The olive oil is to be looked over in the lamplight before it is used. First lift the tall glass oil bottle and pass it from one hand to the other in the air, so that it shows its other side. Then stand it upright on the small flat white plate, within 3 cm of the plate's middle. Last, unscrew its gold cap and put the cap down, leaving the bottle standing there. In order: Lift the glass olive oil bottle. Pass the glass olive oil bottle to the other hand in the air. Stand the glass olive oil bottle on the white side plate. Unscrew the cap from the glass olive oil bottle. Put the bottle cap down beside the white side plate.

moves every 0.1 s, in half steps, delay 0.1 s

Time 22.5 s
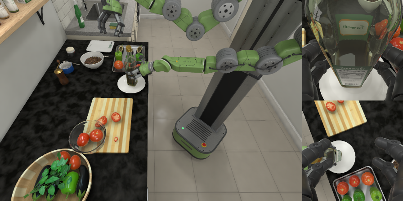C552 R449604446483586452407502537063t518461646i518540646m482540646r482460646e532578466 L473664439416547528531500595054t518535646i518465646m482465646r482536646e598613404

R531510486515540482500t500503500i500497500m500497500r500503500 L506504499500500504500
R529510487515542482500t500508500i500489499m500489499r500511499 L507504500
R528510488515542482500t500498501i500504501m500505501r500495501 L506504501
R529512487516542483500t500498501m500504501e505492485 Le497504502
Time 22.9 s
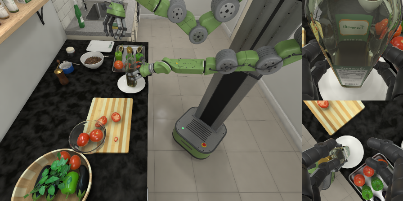C552 R454607444482592466422508563046t518468646i518530646m482530646r482470646e538579461 L473666439415545528531500595054t518535646i518465646m482465646r482536646e598614404

R529512487515542482500i500505501r500495501 L506500499
R528512485515542482500 L506496499
R528512485516540483500
R528510485516540483500
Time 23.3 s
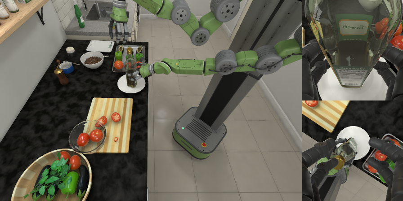C552 R460610441486597482450509586051t518466647i518533647m482534647r482466647e541579454 L473667439415545528531500595054t518535646i518465646m482465646r482536646e598615404

R528510488515542482500
R526510489515540482500
R523510488514536484500
R518508491510526489500
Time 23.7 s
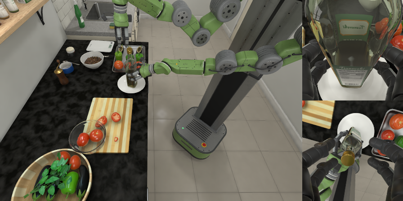C552 R465613439496600496477503597051t518466647i518534647m482534647r482466647e539578450 L473667439415545528531500595054t518535646i518465646m482465646r482536646e598615404

R513502494506518494500
R510498496502508496500
hold
R506498501500500500500
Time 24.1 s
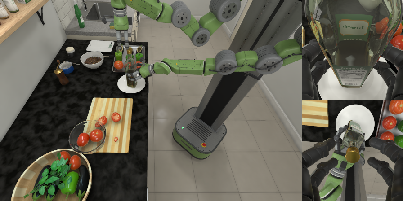C552 R466614438500600500488500599051t518466647i518534647m482534647r482466647e539578449 L473667439415545528531500595054t518535646i518465646m482465646r482536646e598615404

R506498501
Rt500503500i500497500m500497500r500503500
R508500498t500503499i500496499m500496499r500504499
R511504498t500511498i500484497m500484497r500516497 L503492498
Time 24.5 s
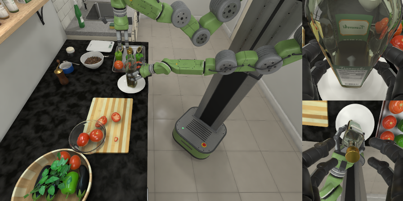C552 R466614438500600500488500599050t518467647i518533647m482533647r482466647e539578449 L473667439415545528531500595054t518535646i518465646m482465646r482536646e598615404

R513510499t500503500i500497500m500497500r500503500 L501490497
R519516500t500508499i500490498m500490498r500510498 L498490497
R524524501t500497501i500505502m500505502r500495502 L496492498
R527526502m500504501r500496501 L498496497499500498500
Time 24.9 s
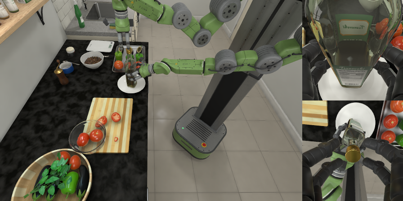C552 R469618438500600500488500599032t518475646i518523645m482523645r482476645e542582449 L472666439415545528531500595054t518535646i518465646m482465646r482536646e597614404

R530526503 L500496496
R530522503i500503500 L501496497
R527518502
R523514503
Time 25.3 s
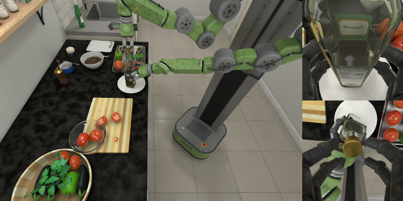C552 R474623438500600500488500599041t518471647i518528647m482528646r482472646e547587450 L470667438416546528531500595054t518535646i518465646m482465646r482536646e595612404

R515508502
R511504503
hold
hold
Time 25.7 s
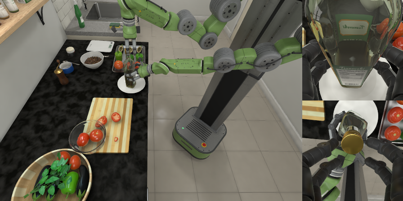C552 R476625439500600500488500599041t518471647i518529646m482528646r482471646e549589450 L470667438416546528531500595054t518535646i518465646m482465646r482536646e595612404

hold
hold
L507494500
L507496500
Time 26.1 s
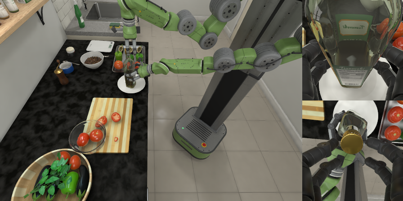C552 R476625439500600500488500599041t518471647i518529646m482528646r482471646e548588450 L470667438416546528531500595054t518535646i518465646m482465646r482536646e595612404

hold
L506496499
L506496499
hold
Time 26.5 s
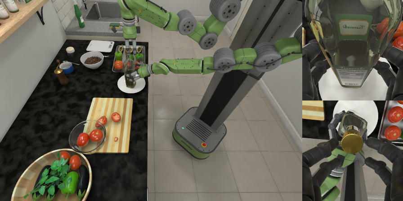C552 R476625439500600500488500599041t518471647i518529646m482528646r482471646e548588450 L471668438416546528531500595054t518535646i518465646m482465646r482536646e595612404

L504494500
L504496500
hold
L507498500
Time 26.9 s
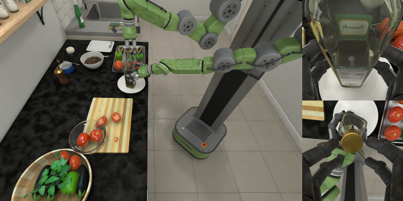C552 R476625439500600500488500599041t518471647i518529646m482528646r482471646e548588450 L470668438416546528531500595054t518535646i518465646m482465646r482536646e595612404

hold
L507500500
R504498500
L506500499
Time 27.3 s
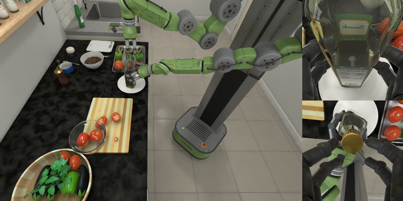C552 R476625439500600500488500599041t518471647i518529646m482528646r482471646e548588450 L470668438416546528531500595054t518535646i518465646m482464646r482535646e594612404

L506502499t500473493
hold
hold
R502498499t500503500i500498500m500498500r500502500
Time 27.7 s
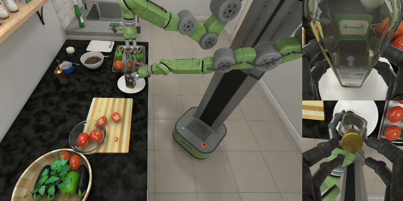C552 R476625439500600500488500599041t518471647i518529646m482528646r482471646e548589450 L471668438415546528531500595054t518535646i518465646m482465646r482536646e594612404

R500498500t500505500i500495500m500495500r500505500
R500498500
Rt500505500i500495500m500495500r500505500
Rt500505500i500495500m500495500r500505500
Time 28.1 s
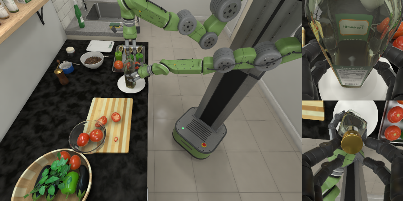C552 R476625439500600500488500599033t518476646i518525646m482524646r482475646e548588450 L470668438415546528531500595054t518535646i518465646m482465646r482536646e594612404

Rt500505500m500495500r500505500
Rt500499500i500501500m500495500r500505500
Rm500495500r500505500
Rm500495500r500505500
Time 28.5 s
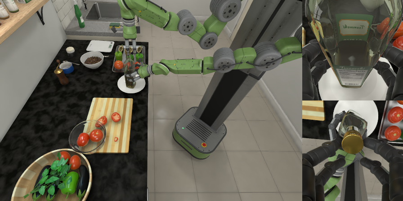C552 R476625439500600500488500599031t518477647i518524647m482519646r482481646e548588450 L470668438415546528531500595054t518535646i518465646m482465646r482536646e594612404

Rm500495500r500505500
Rm500495500r500505500
Rm500495500r500505500
Rm500495500r500505500
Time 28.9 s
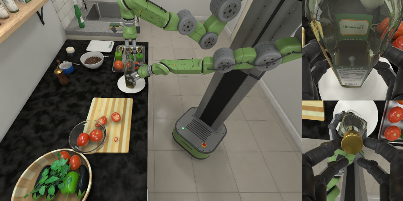C552 R476625439500600500488500599032t518476647i518524647m482513646r482486646e548588450 L470668438415546528531500595054t518535646i518465646m482465646r482536646e594612404

Rm500495500r500505500
Rm500495500r500505500
Rm500495500r500505500
Rt500501500i500499500m500498500r500503500
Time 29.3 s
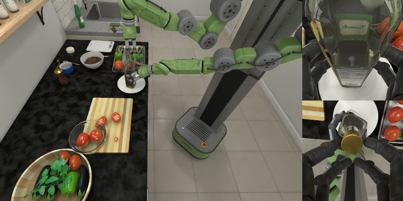C552 R476625439500600500488500599032t518476647i518524647m482508647r482492647e548588450 L470668438415546528531500595054t518535646i518465646m482465646r482536646e594612404

Rt500512496i500485495m500487493r500514493
Rt500522492i500470488m500473484r500527484
Rt500524490i500467485m500469480r500530480
Rt500523490
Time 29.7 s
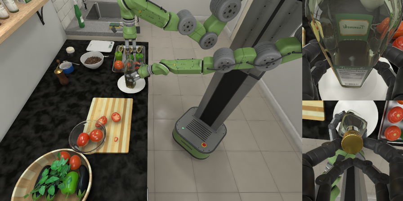C552 R476625439500600500488500599026t518479646i518521646m482505646r482495646e548588450 L470668438415546528531500595054t518535646i518465646m482465646r482536646e594612404

Rt500524489i500467484m500470480r500530480
Rm500469479r500531479
Rt500524489i500466484
Rt500525489i500465483m500468478r500532478
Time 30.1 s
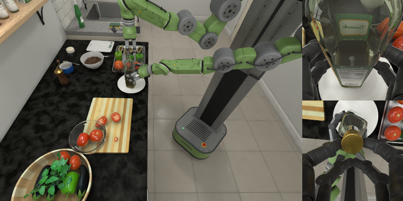C552 R476625439500600500488500599025t518480646i518521646m482505645r482495645e548588450 L470668438415546528531500595054t518535646i518465646m482465646r482536646e594612404

hold
Rt500526488i500464482m500467477r500533477
hold
R503496501
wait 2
R503496501500494500500
R501496502500488500500
R502496503500484500500
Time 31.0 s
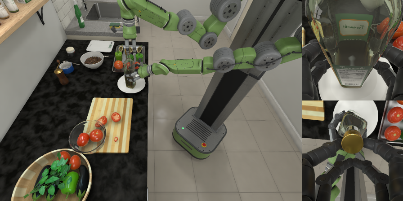C552 R475625439500600500486500599025t518480646i518521646m482505645r482495645e547588450 L470668438415546528531500595054t518535646i518465646m482465646r482536646e594612404

R502496503500482500500
R504496502501480502500 L509502499500500500500
R504496502501480502500
R504496502500480500500
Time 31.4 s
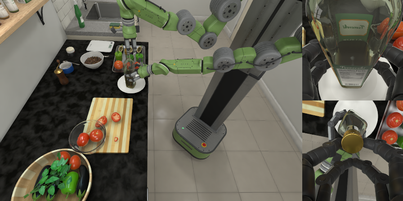C552 R475625439500600500473500596025t519480646i518521646m482505645r482495645e547589450 L470668438415545527531500595054t519535646i518465646m482465646r482536646e594612404

R502496503500478500500
R502496503498476501500
R502496503498474501500
R500496504500470500500
